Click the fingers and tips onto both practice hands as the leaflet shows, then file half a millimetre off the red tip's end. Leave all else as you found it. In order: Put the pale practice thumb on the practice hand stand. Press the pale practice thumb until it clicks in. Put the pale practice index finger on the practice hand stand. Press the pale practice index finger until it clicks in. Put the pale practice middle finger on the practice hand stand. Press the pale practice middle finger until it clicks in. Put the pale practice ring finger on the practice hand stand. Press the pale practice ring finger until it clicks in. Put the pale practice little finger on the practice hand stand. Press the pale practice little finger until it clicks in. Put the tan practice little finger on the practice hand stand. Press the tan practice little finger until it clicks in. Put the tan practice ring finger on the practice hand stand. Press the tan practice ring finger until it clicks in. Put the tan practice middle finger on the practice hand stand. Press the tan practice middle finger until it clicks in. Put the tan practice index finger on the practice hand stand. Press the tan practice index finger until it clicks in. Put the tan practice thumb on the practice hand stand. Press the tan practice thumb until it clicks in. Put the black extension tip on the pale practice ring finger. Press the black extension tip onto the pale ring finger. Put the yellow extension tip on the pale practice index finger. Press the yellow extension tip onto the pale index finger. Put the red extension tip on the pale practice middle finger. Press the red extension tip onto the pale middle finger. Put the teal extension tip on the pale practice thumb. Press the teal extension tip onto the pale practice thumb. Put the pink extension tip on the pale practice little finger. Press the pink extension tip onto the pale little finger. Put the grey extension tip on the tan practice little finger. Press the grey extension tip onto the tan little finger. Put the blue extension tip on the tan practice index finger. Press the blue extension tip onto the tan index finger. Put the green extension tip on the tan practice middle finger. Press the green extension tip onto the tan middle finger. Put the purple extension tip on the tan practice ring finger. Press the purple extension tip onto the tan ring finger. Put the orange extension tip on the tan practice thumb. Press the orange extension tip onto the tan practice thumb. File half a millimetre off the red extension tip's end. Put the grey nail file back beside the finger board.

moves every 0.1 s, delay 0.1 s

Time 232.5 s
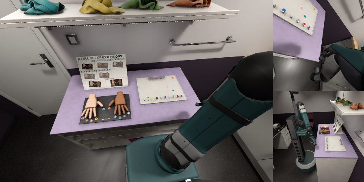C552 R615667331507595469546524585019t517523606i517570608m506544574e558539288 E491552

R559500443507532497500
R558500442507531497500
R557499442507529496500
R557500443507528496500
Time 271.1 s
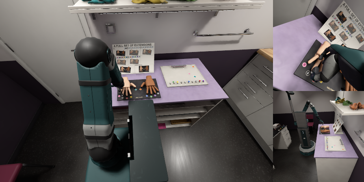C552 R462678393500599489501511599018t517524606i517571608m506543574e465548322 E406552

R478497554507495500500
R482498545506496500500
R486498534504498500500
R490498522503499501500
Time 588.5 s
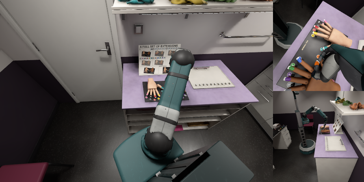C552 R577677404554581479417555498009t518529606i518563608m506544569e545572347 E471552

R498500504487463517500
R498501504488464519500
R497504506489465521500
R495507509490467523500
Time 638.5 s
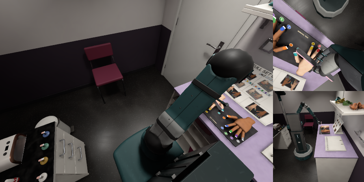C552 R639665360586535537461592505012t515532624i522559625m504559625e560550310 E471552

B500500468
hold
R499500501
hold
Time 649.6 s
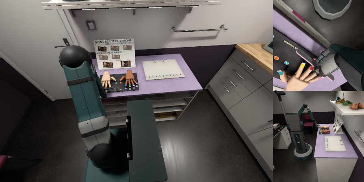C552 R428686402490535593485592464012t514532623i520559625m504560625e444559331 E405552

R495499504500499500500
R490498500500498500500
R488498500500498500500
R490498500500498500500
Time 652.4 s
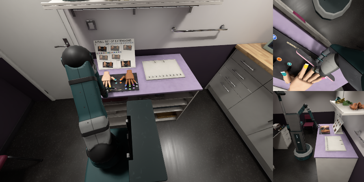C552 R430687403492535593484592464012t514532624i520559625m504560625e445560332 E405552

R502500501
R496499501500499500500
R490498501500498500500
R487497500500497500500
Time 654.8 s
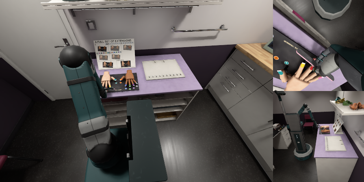C552 R427686400489535593485592464012t514532623i520559625m504560625e444559331 E405552

R495499489500498500500
R496499492
R498500495500499500500
R499500498
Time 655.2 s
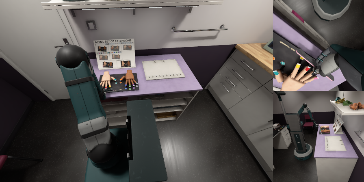C552 R425686396487534593486592464012t514532624i520559625m504560625e443557329 E405552

hold
hold
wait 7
R503500505500501500500
R505501511500502500500
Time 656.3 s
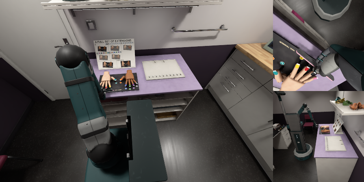C552 R425686396487535593486592464012t514532623i520559625m504560625e443557329 E405552

R506502513500502500500
R506501513500502500500
R504500510
R500500507
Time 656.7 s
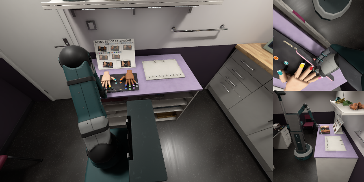C552 R428686402490535593485592464012t514532623i520559625m504560625e444559331 E405552

R495499503t504525490i501483493
R490498500500498500500
R488498500
R491498500500498500500t504525490i497486494m500491496
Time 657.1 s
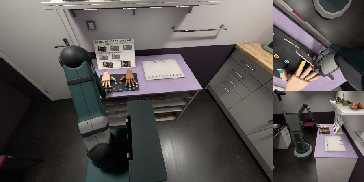C552 R426686403488535593485592464012t514532624i523558625m504560625e443559331 E405552

R498500501
R504501501500501500500
R509502501500502500500i499484493m501491496
R511502501500502500500
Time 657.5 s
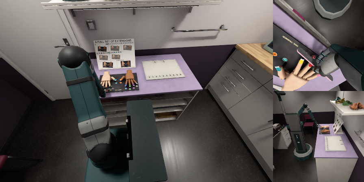C552 R425686403488535593485592464012t514533623i520559625m503560625e444559331 E405552

R507502497
R502501493
R497499489500499500500
R495498487500498500500
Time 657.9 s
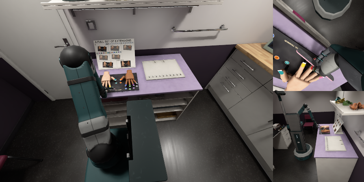C552 R427686401489535593485592464012t515532623i521559625m503560625e444559331 E405552

R496499488500498500500
R496499491
R497499495500499500500
hold
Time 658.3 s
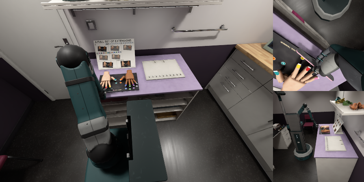C552 R425686396487535593486592464012t515532623i521559625m503560625e443557329 E405552

R500500500
hold
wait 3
R503501506500501500500
R505502511500502500500
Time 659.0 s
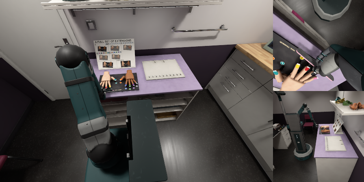C552 R425686396487535593486592464012t515532623i521559625m503560625e443557329 E405552

R506502513500502500500
R505501512500502500500
R503500509
R500500507
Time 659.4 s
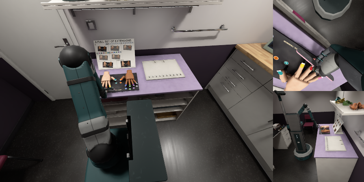C552 R428686401490535593485592464012t515532623i521559625m503560625e444559331 E405552

R495499504
R490498501500498500500
R489498501
R491498500500498500500
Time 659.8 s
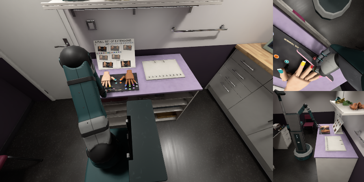C552 R426686403489535593485592464012t515532623i521559625m503560625e443559331 E405552

R497499501
R504501501500501500500
R509502501500502500500
R511503501500502500500
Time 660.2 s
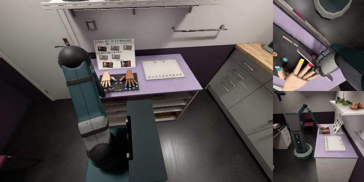C552 R425686403488535593485592464012t515532623i521559625m503560625e444559331 E405552

R507502497
R501501493
R497499489500499500500
R495498487500498500500
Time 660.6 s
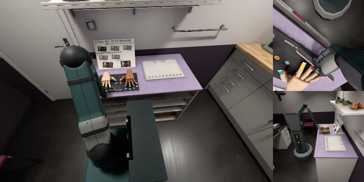C552 R427686401489535593485592464012t515532623i521559625m503560625e444559330 E405552

R495498488500498500500
R496499491
R498500495500499500500
hold
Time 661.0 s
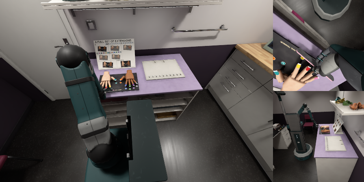C552 R425686397487535593486592464012t515532623i521559625m503560625e443557329 E405552

hold
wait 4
R500497500
R500492500
R501485501
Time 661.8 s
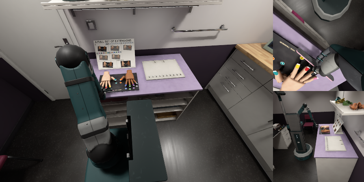C552 R425685396487535593486592463012t515532623i521559625m503560625e443557329 E405552

R502478503500501500500
R505465507500502500500
R509454513500503500500
R516453522500505500500
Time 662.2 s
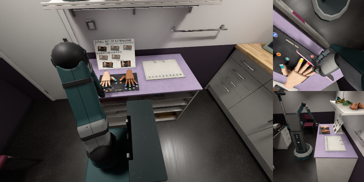C552 R427673398488535593485592464012t515532623i521559625m503560625e448548318 E405552

R522459530500507500500
R525475534500507500500
R525489532500506500500
R519497523501505500500
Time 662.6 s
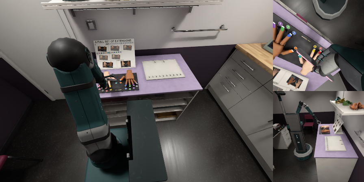C552 R436658411497535594482592465012t515532623i521559625m503560625e453546317 E405552

R512499514501503500500
R506499506
hold
hold
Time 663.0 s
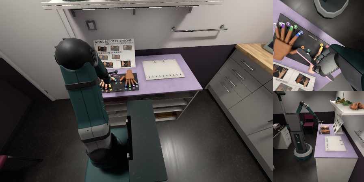C552 R440658416500535594481592466012t515532623i521559625m503560625e454547318 E405552

Rm501490495
hold
hold
B500500504
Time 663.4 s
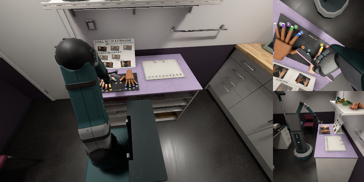C552 R440658416500534594481592466012t515532624i521559625m504560625e454547318 E405552

B500500518
B500500537
R499500500 B500500552
B500500558
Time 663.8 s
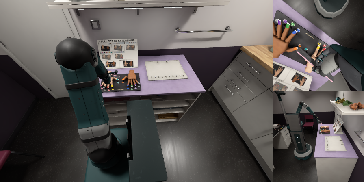C552 R440658416500534594481592466012t515532624i521559625m504559625e454547318 E405552

B500500556
R500500499 B500500547
B500500530
R500500500 B499500512
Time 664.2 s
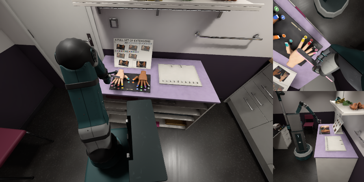C552 R440658416500534594481592466012t515532624i521559625m504559625e454547318 E405552

R501500501 B494500501
B486500498
Rt502524490m501491496 B477500499
B469500499
